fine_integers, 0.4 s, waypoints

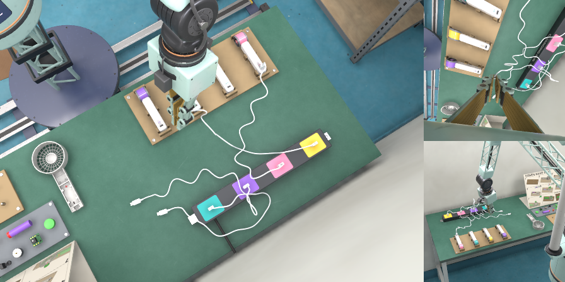R 637 300 156, 23 -23 -95, 96 24 17, 5. Base. Camera 870 241 1024, -17 11 -98, 52 86 1
63688,30031,15600,17576,21954,-617,524,0,0,0

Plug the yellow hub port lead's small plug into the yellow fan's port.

61701,34187,15558,19325,23611,2296,0,-8,0,-3
